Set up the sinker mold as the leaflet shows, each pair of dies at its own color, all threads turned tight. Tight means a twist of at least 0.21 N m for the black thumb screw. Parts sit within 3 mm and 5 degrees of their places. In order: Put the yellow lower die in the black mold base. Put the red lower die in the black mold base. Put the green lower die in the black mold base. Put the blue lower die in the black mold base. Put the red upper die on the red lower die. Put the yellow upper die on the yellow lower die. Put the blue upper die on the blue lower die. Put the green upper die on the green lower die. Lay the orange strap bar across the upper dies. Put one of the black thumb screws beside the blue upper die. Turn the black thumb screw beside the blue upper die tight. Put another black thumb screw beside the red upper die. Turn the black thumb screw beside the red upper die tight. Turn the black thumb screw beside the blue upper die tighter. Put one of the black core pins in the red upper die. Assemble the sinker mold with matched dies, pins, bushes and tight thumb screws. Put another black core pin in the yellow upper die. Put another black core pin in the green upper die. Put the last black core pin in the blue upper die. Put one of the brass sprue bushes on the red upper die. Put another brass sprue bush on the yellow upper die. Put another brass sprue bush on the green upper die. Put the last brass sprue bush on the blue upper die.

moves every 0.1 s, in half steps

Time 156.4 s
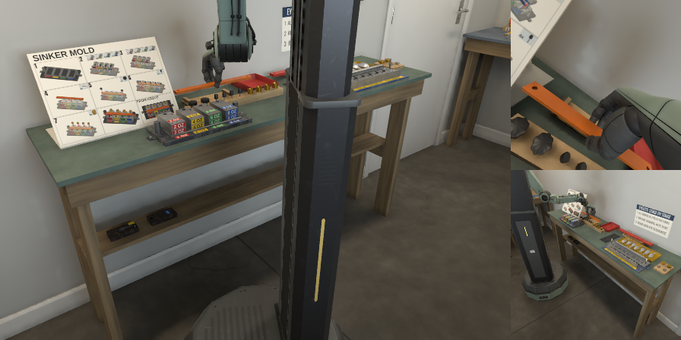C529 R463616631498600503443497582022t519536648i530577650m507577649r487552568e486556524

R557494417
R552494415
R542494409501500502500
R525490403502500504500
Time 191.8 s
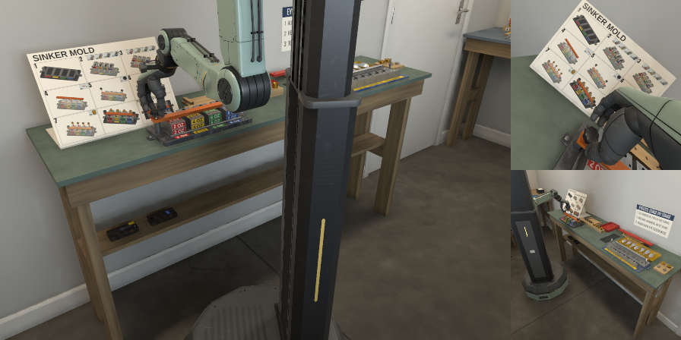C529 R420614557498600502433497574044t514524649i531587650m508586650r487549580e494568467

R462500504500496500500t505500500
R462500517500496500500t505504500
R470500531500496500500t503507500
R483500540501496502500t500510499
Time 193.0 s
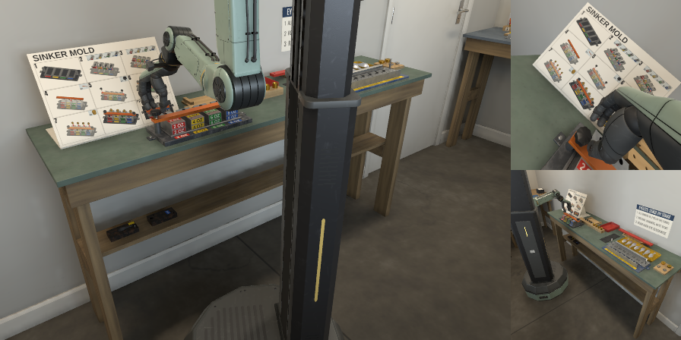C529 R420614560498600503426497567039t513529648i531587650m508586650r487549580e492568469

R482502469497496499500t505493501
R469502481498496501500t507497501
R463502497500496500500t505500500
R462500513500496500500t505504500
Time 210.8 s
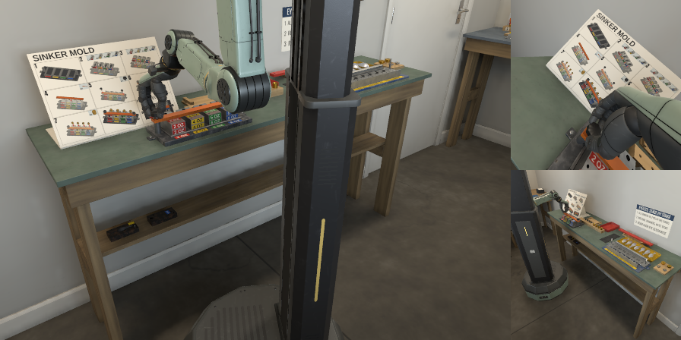C529 R421616554498600502423497564022t520536648i531578650m507577649r487551567e494568465

Rm500489495
R502498504500508500500
R501500502500528500500
R501500502500542500500
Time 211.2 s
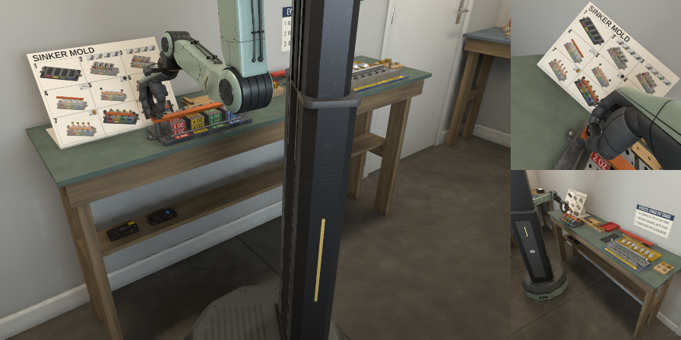C529 R421616554498600502433497574022t520536648i532578650m508577649r487551567e495568464

R501500502500548500500
R501500502499548498500
R501500502499548498500
R501498502500552500500
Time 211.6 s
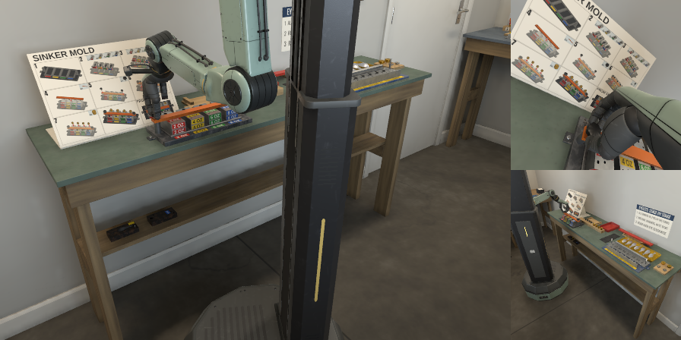C529 R421616554499600502465497594022t520536648i532578650m508577649r487551567e497568465

R501498502500554500500t502529489i497485495
R501498502500544500500
R502498504501524497500
R502498504
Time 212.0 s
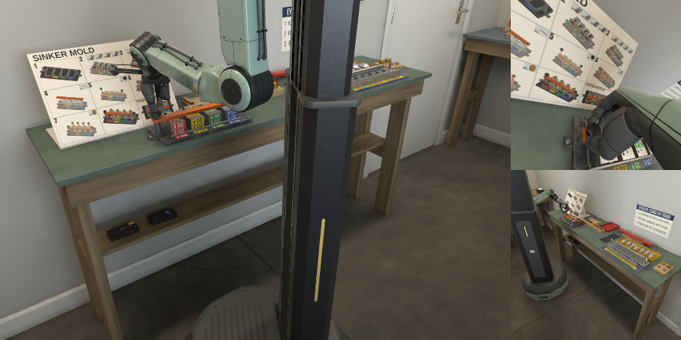C529 R421616554500600503490497599022t520536648i531577650m508576649r487551567e495568469

hold
hold
R503498503498530501500
R502498504498558501500
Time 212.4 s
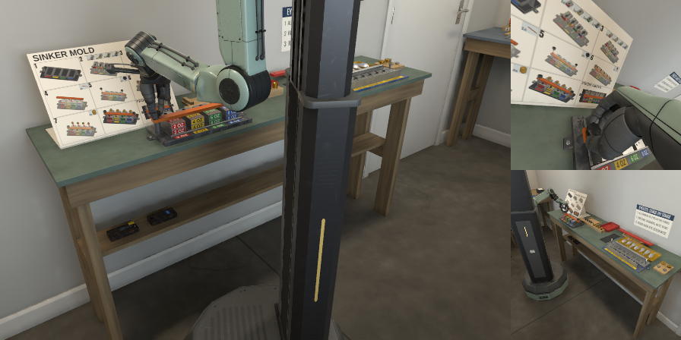C529 R421616554499600503506497600022t520536648i531577650m508576649r487551567e494568470

R502498504499568498500
R502498504499564498500
R503498503499540498500t503530489i497484495m500489496
hold
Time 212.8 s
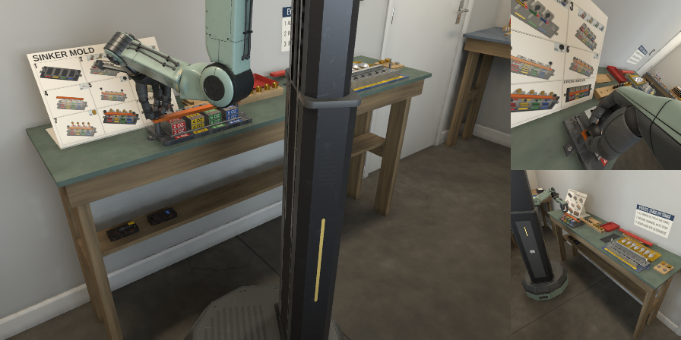C529 R421616554500600503541497591022t519535648i531577650m508576649r487551567e485569477

hold
R503498503499530498500
R503498503499558498500
R502498504499568498500
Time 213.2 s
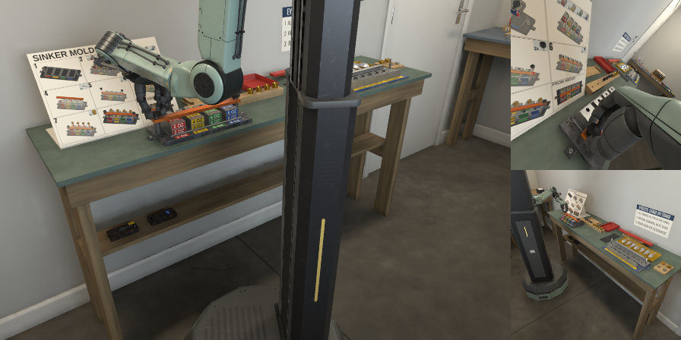C529 R421616555501600503565497576022t519535648i531577650m508576649r487551567e478568481

R503498503497564499500t503529490i497486495m500490496
R503498503497540499500
hold
R504498500
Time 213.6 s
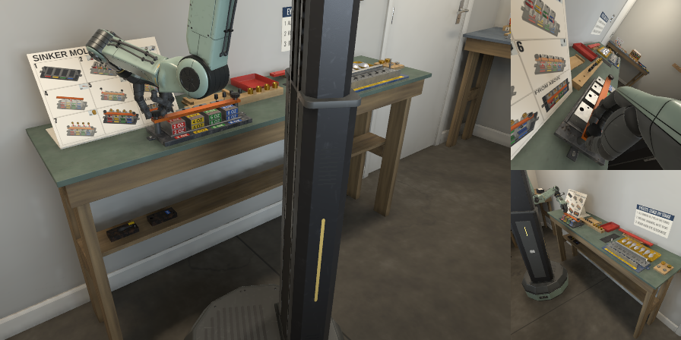C529 R421616555502600502581497558022t518535648i530577649m508576649r487551567e470566486

hold
Rt503521493i499490497m500493497
R503496501t501507498i500497499m500497499
Rt500499500i500501500m500501500
hold
Ri499501500m500501500
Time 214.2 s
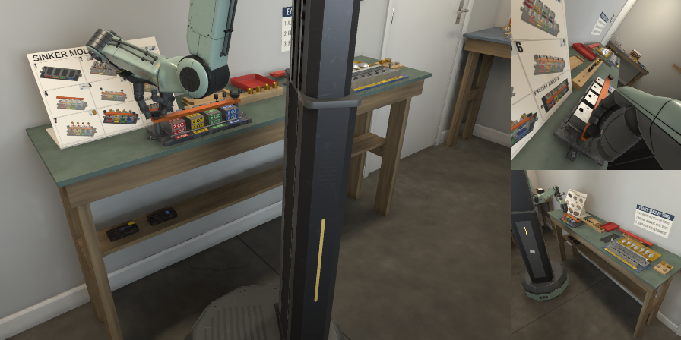C529 R421616555502600502581497558027t518532649i531578650m508577649r487551567e470566486

Rt500501500i500501500m500501500
Rt500499500i500503500m500503500
Rt501494499i500507500m500507500r500499504
R502500499500494500500t501490499i500510500m500510500r500498506
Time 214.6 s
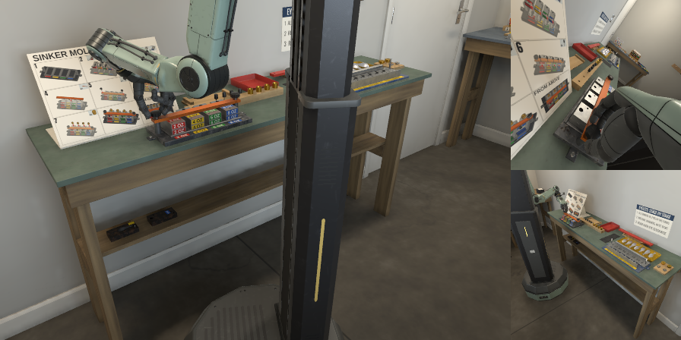C529 R421615555502600502581497559035t519528648i530583650m508582649r487551569e470566487

R502502499500462500500t501492499r500499507
R501502497500428500500t501497500i500504500r500499507
R503500497500414500500r500499506
R503500497500414500500t500501501r500499505
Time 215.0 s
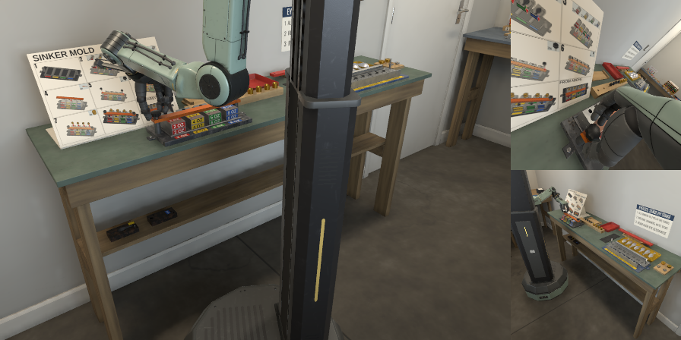C529 R421616555502600502547497588046t519523648i530589650m508588649r487549577e482568479

R502500499500420500500
R500500500501428502500
R500500500501434502500
R502500499501440502500
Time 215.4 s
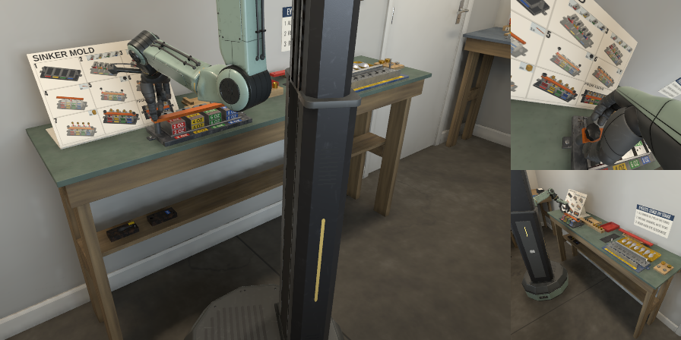C529 R421616555500600502487498599046t519523649i530589650m508588649r487549580e494568470

R502500499501446502500
R502500499501448502500
R500500500501450502500
R500502500500452500500
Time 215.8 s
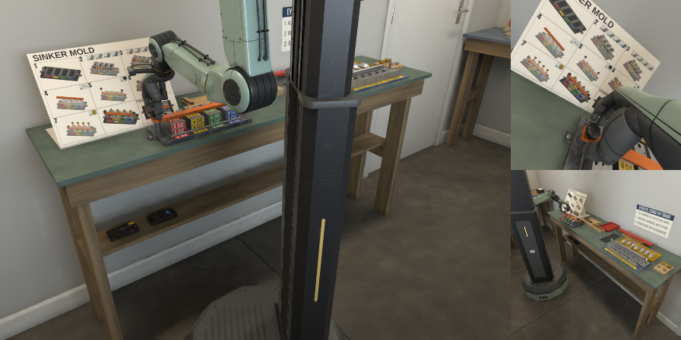C529 R421616555499600503450497586046t519523649i530589650m508588649r487549580e497568465

R501500502500452500500
R503500501498452501500
R503500501498450501500
R501500502500450500500
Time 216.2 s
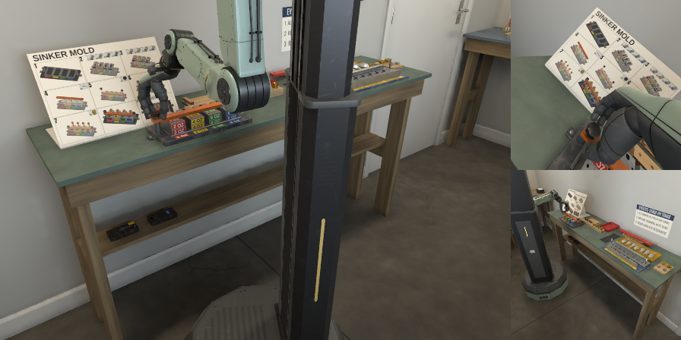C529 R422616555498600501424498565046t519523649i530589650m508588649r487549580e494568465

R498500501501448502500
R500500500500444500500
R501500502500440500500
R501500502500434500500
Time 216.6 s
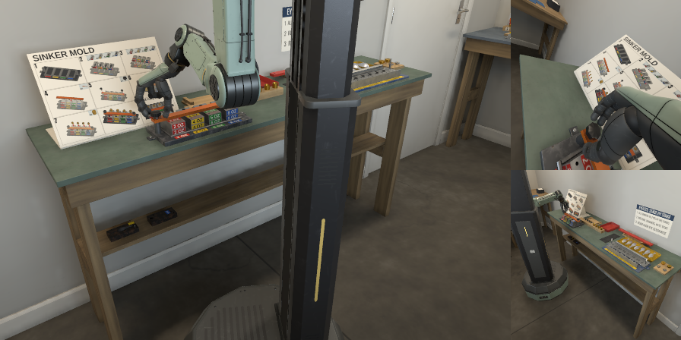C529 R421616555497600501402497521046t519524649i530589650m508588649r487549580e489569473

R501500502497426499500
R500500500497420499500
R499500503499414498500
R499500503499412498500
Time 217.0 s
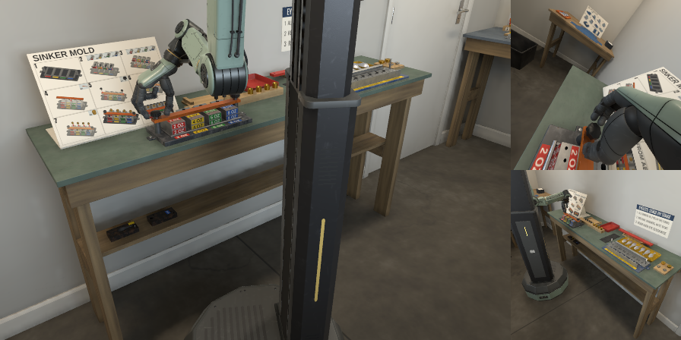C529 R421616555497600500409497459046t519524649i530589650m508588649r487549580e482567490

R500498500497438499500
R499498498497474499500
hold
hold
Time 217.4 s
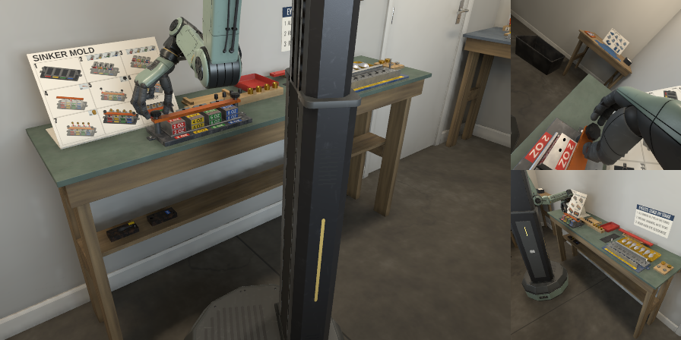C529 R421615555497600498419496442046t519524649i530589650m508588649r487549580e478565499

Rt500501500
Rt500505500i500497501m500497501
Rt500508500i500493501m500493501
Rt500510500i500490500m500490500
